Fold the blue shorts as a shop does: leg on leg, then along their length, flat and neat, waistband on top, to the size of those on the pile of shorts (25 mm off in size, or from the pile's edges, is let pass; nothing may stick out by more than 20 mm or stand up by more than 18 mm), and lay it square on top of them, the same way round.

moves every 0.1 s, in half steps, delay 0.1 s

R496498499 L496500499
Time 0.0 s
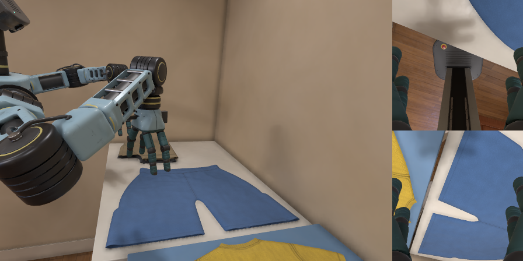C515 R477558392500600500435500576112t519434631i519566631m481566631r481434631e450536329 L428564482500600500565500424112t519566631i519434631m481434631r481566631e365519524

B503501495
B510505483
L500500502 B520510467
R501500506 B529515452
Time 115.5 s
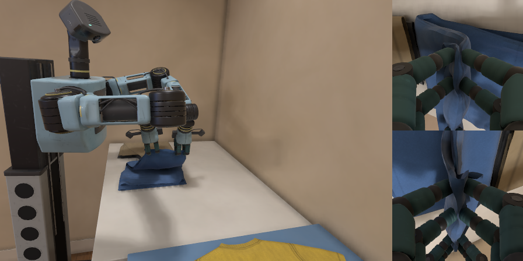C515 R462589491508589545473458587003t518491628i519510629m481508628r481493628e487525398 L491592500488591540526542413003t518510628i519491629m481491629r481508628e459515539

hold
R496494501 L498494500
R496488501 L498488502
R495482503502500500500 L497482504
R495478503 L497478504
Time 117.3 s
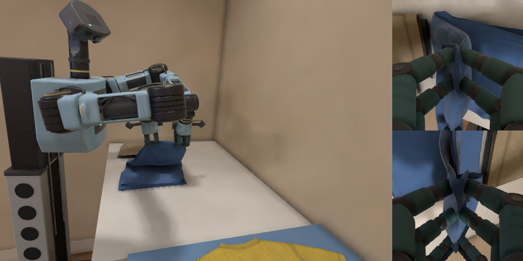C515 R461580493507589546474458587003t518491628i519510629m481508628r481493628e487521399 L491582502487591540527542413003t518510628i519491629m481491629r481508628e457511541

R496480499 L498478500
R498478500 L498478500
R498478502 L498478502
R498480502 L498480502
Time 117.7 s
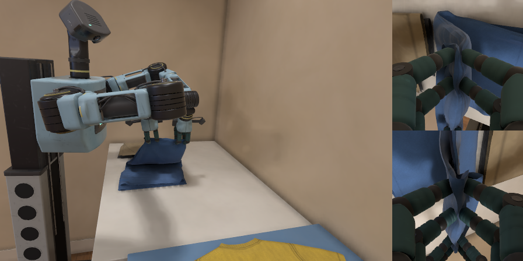C515 R461577493507589546474457587003t518491628i519510629m481508628r481493628e487520398 L490579502488591540527542413003t518510628i519491629m481491629r481508628e456509541

R498482500 L498482502
R496488499 L498488500
hold
hold
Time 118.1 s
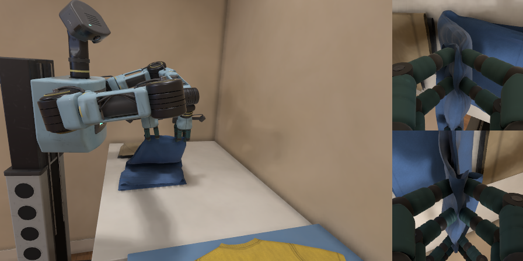C515 R461574494508589546474458587003t518491628i519510629m481508628r481493628e486519398 L490576502488591540527542413003t518510628i519491629m481491629r481508628e456508542

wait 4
R499504492 L501504494
R502510486 L502510488
R505514482 L505514482502502500500
R505516480502500500500 L505516480
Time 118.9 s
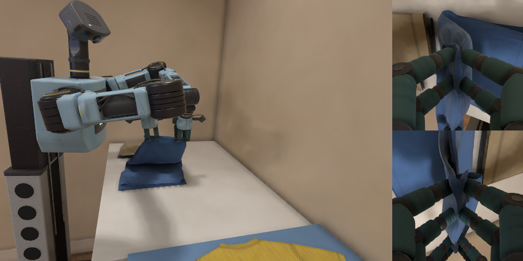C515 R461575493508589546473458587003t518491628i519510629m481508628r481493628e486519397 L491577502487591540527542413003t518510628i519491629m481491629r481508628e456509541

R503518478 L505518480
R503520476e500508472 L503520480
R505522477e497504475 L503522478502500500500
R506522475502500500500e496508473 L505524479
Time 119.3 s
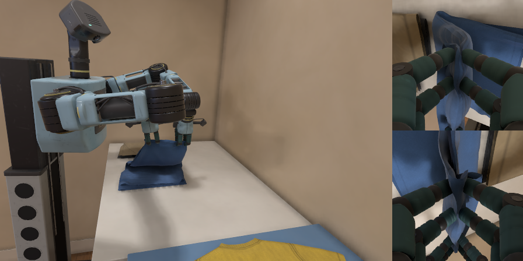C515 R463578489507588547474457586003t518491628i519510629m481508628r481493628e486521393 L492580498487590541526543414003t518510628i519491629m481491629r481508628e458511537

R506526475 L505526477
R506526473 L506526475
R506528473 L506526475
R506528473 L506528475502500498500
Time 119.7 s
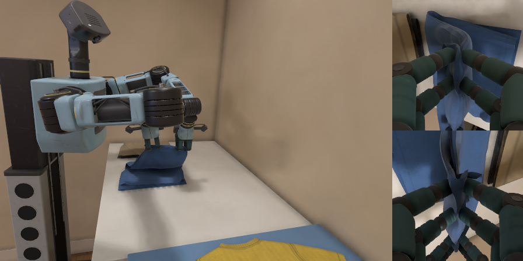C515 R464583485507588547474456586003t518491628i519510629m481508628r481493628e486523388 L493585494487590542526544414003t518510628i519491629m481491629r481508628e461513533

R506530475502500500500 L505530477
R506530475 L506530475
R506532473 L506530475502502500500
R506532475 L506530475
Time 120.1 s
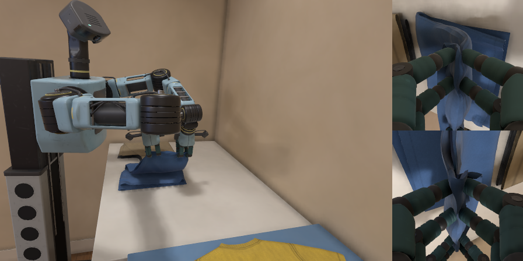C515 R466588480507587548474455585003t518491628i519510629m481508628r481493628e485526383 L494590490487589543526545415003t518510628i519491629m481491629r481508628e463517528

R506534475502500500500 L505532477
R506534475 L505532477502500500500
R504534474502500500500 L505532477
R505534477502500500500 L505532477
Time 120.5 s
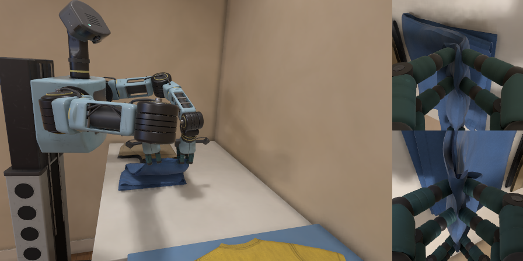C515 R467594476507587549474454585003t518491628i519510629m481508628r481493628e484530377 L496596485487589544526546415003t518510628i519491629m481491629r481508628e464521522

R505534479 L505532479502500498500
R505534480502500500500 L505532480
R503534480502500500500 L505532480
R503532480 L505530480502502500500
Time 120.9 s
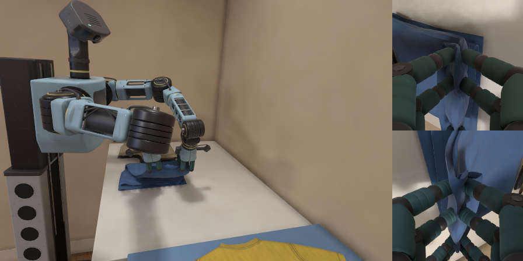C515 R468601472507586550474453584003t518491628i519510629m481508628r481493628e482534372 L497602481486588545526547416003t518510628i519491629m481491629r481508628e465526516

R503532480502500500500 L503528482
R505530482e490510482 L503528482
R502528484502500500500e490510482 L502528484502500500500
R502528484502500500500e490510484 L504526484
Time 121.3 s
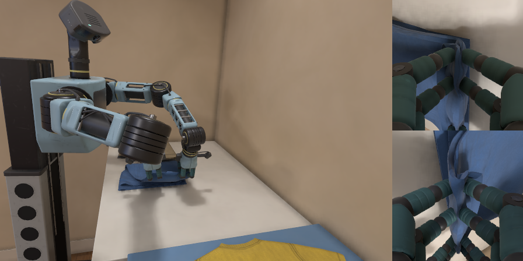C515 R469606468506586551474452584003t518491628i519510629m481508628r481493628e480537368 L498607478486588546525548416003t518510628i519491629m481491629r481508628e465530511

R502526486r500525484e492510487 L502524486
R502524488502500500500 L502522486
R501522490 L501522490502500498500
R501520490 L501518490
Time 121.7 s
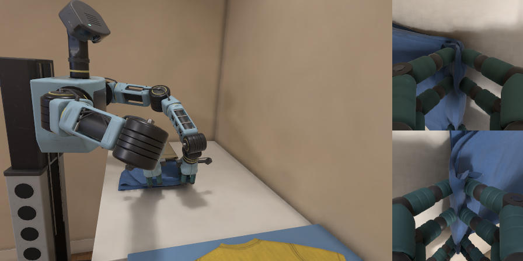C515 R470611465506585552474451583003t518491628i519510629m481508628r481493628e478539366 L499612475485587547525549417003t518510628i519491629m481491629r481508628e465534506

R501514494 L501512494
Ri500471482 L498506498500502500500
hold
L498498502
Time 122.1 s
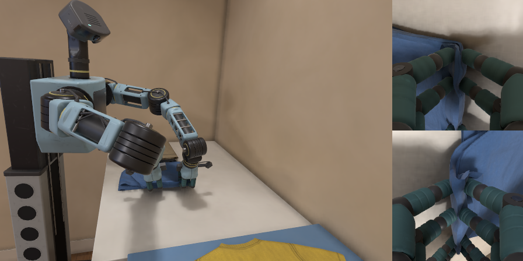C515 R471614464506585553474450583003t518491628i519510629m481508628r481493628e477540365 L499615474486586548525550417003t518510628i519491629m481491629r481508628e464537503

hold
hold
R498498500498500500500 L500498500498500500500
R498498498496500499500t501516492i500473483m500475485r500524485 L500498498494500499500t501484493m500527483
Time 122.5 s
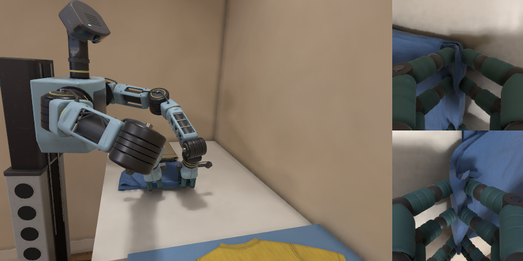C515 R471614464506585553474450583003t518491628i519510630m481508628r481493628e477540365 L499615474486587548525550417003t518510628i519491629m481491629r481508628e464537503

R499498496494500499500t500514494i500475486m500478488r500521488 L501498496492500497500t501485493i500526484m500526484r500475485
R499498496492500497500t500513494i500477487m500479489r500520489 L501498496492498497500i500525485m500525485r500476486
R499498496492500497500t500509497i500482491m500485493r500514493 L501498496492498497500t500490496i500519490m500519490r500483491
R499498496492500497500t500499500i500496498m500499499r500500499 L501498496492500499500t500500501i500504498m500504498r500497499
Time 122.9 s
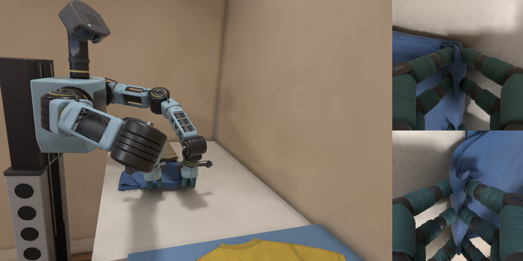C515 R471614463507587550474454585004t518491628i519511630m481508629r481493628e478540365 L500615473487589544526546415003t519510628i519490629m481491629r481508629e465536505

R499498496492500499500t500493502i500506501m500508502r500491502 L499496496492500499500t500507502i500494501m500493501r500508502
R499498496492500499500t500489503i500510502m500512503r500487503 L499496496492500499500t500510503i500489502m500488502r500512503
R499498496492500499500t500489502i500511501m500514502r500486503 L499498496492500497500t500510502i500488502m500487502r500513502
R500496498492500497500t500491501i500511501m500510501 L500498498492500497500t500509501i500488501m500490501r500510501
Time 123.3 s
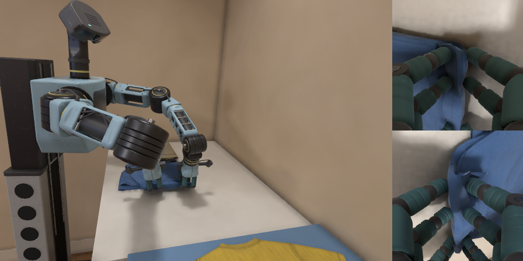C515 R471614462508589546474458587018t518482631i519517631m481516631r481484630e479539367 L500614471487591540527542413018t519518631i519483631m481484630r481516631e465535507

R500496498492500497500t500496500i500505500m500505500r500495500 L500498498492500497500t500504500i500495500m500495500r500505500
R498498498492500497500t500497500i500504500m500504500r500496500 L500496498492500497500t500503500i500496500m500496500r500504500
R499498496492500497500 L501496496492500497500i500499500r500502500
R499498496492500497500t500497500i500504500m500504500r500496500 L499496496492500499500t500503500i500497500m500496500r500504500
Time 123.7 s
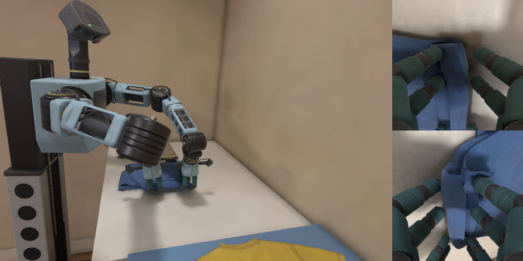C515 R471614461509591541473462589032t518476631i519524631m481523631r481476631e480538368 L500614471489593536527538411032t519524631i519476631m481477631r481524631e465535509

R501498496492500499500i500503500 L499498496492500499500
R501498496492500499500t500496500i500505500m500505500r500495500 L499498496492500497500t500505500i500495500m500495500r500505500
R500498498492500499500i500503500 L501498496492500497500
R499498496490500497500t500495500i500505500m500505500r500495500 L500498498492500497500t500505500i500495500m500495500r500505500
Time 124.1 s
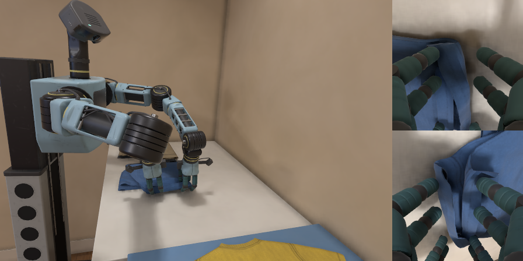C515 R472613460510592537473466590040t518472631i519528631m481528631r481472631e480537369 L501614469490594532528533410039t519528631i519472631m481473631r481528631e465534511

R499498496490500497500 L500498498490500499500
R499498496492500497500 L498498498492500499500
L498498498494500499500
R498498500
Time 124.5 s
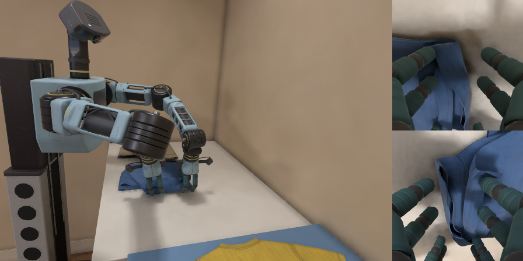C515 R472613459512594533472471592047t518468631i519532631m481531631r481469631e481536371 L501614469491596527528529408047t519532631i519469631m481469631r481531631e466533513

L498498500
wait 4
R497500504 L497500504
hold
hold
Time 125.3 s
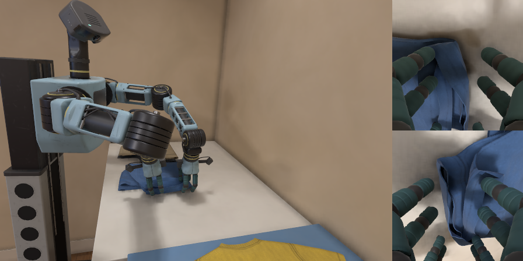C515 R472613459512594532472472592048t518468631i519532631m481531631r481469631e481535372 L501614468491596526528528408047t519532631i519469631m481469631r481532631e466533513

hold
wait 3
R498498502498500500500
R498498502496500499500 L498500502496500497500
R498500502492500499500 L498500500492500497500
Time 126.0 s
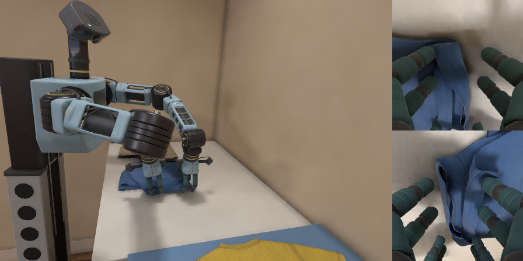C515 R472613459512594532472472592048t518468631i519532631m481531631r481469631e482535372 L501614469491596526528528408047t519532631i519469631m481469631r481532631e466533514

R498500502490500497500 L498500500490500497500
R498500500488498496500 L498500500488500496500
R500500498488498496500 L498500500488500496500e501494518
R501500496488500498500 L498500498488500496500
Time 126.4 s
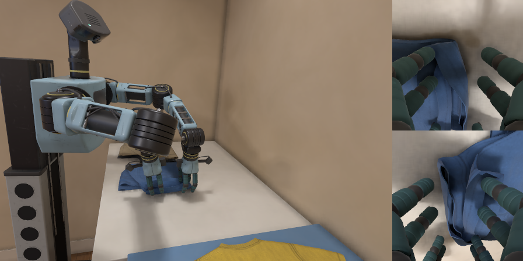C515 R472613459513596527471478593048t518468631i519532631m481531631r481469631e483535375 L501614468493598521529522407047t519532631i519469631m481469631r481532631e466533516

R501500496488500498500 L498500498488500496500
R499502496488500496500 L501500496488500496500
R499502494488500496500 L501500494488500496500
R499500494488500496500 L501500494488500496500
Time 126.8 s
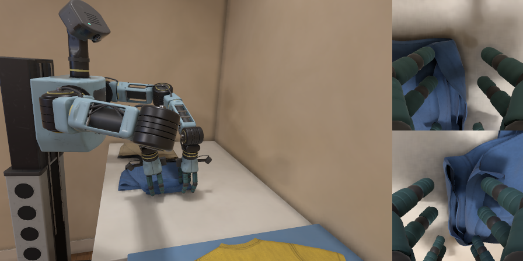C515 R472614458514597520471485595048t518468631i519532631m481531631r481469631e484533378 L501614467496599514529514405047t519532631i519468631m481469631r481532631e465532520

R501500492488500498500 L499502494488500496500
R501500492488500498500 L499500492488500496500
R501500490488500496500 L501500492490500497500
R501500490490500497500 L502500488492500497500
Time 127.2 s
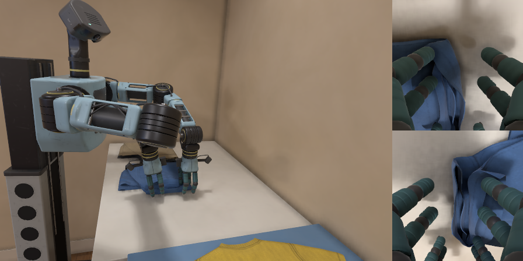C515 R473614456516598513471492595048t518468631i519532631m481531631r481468631e485533381 L502614466498600507529507405047t519532631i519468631m481469631r481532631e465532523

R504500486 L502500486494500497500
R505502482496500499500 L505500480
R505502477496500499500 L505502477496500497500
R506500473 L506502473
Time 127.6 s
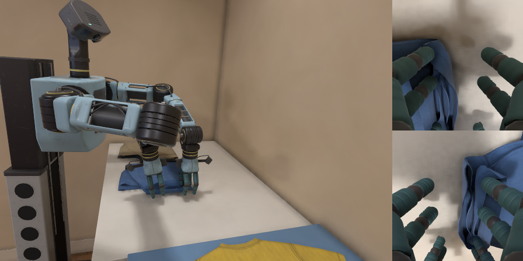C515 R474614454517598509471496596048t518468631i519532631m481531631r481469631e485532381 L503615463499600504529504405048t519532631i519468631m481468631r481532631e465533522

R509500469496500497500 L508500471496500499500
R509500467i500499500 L509500467
R509500463496500499500e488486470 L509500465496500497500
R510500461496500499500e486486468 L510500461496500497500
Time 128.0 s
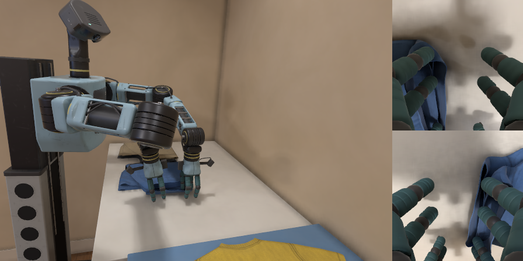C515 R475614448518598508471498596048t518468631i519532631m481531631r481469631e483531376 L504615457499600502529503404048t519532631i519468631m481468631r481532631e466534518

R510500459 L510500459496500497500
R509500463496500497500 L510498461
R508500473 L506498473
R504500488498500500500
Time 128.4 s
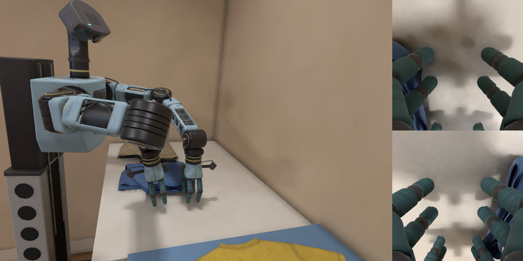C515 R477614442518598506470499596047t518468631i519532631m481531631r481468631e481529370 L506615451500600501529501404048t519532631i519468631m481468631r481532631e465536511

hold
R498498502
hold
hold
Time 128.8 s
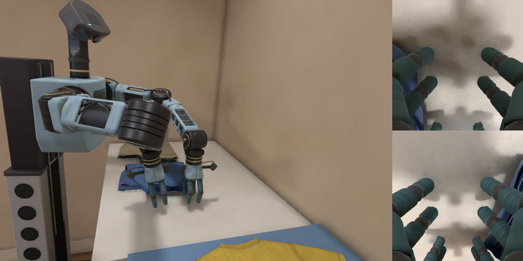C515 R478614440518598506470500596047t518468631i519532631m481531631r481468631e480529368 L507615449500600501529500404048t519532631i519468631m481468631r481532631e465537509

R498484502 L498486502
R497470504 L497474504498500500500
R495456505 L497462506
R495452507 L497458506
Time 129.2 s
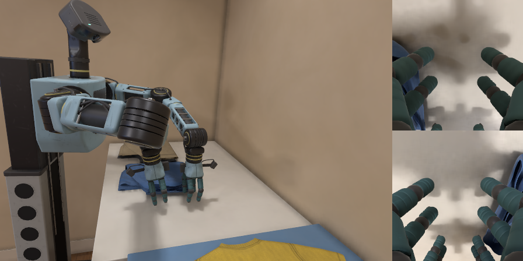C515 R478611440518598506470500596047t518468631i519532631m481531631r481468631e480528368 L507613449500600500529500404048t519532631i519468631m481468631r481532631e465536510

R494452511 L499454508
R494456513 L497456510
R491464517500500498500 L496460514
R489470519 L496464516500500498500
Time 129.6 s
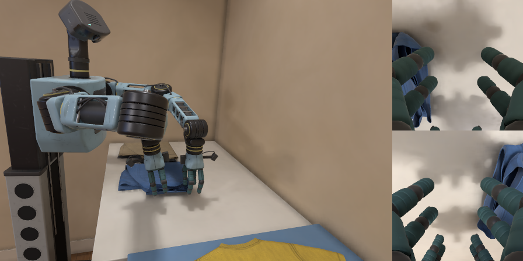C515 R477603442518598506470500596047t518468631i519532631m481531631r481468631e479524368 L507605451500600500529500404048t519532631i519468631m481468631r481532631e466532512

R486478526501500496500 L495468521501500496500
R483482532 L494472527501500492500
R482484542501500496500 L493476535503500492500
R479486547e520490555 L490480539503500490500
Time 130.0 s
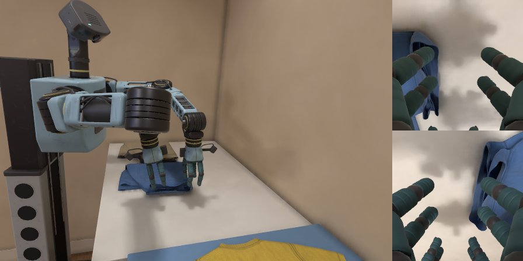C515 R475599446520598506471500596047t518468631i519532631m481531631r481469631e481522372 L506599454504600500529499404048t519532631i519468631m481468631r481532631e465527517

R476488551501500496500e519488563 L490482543503500490500
R474492553 L487484547503500492500e492474541
R474492555503500496500 L487486549503500492500
R476494553 L489490549503500492500
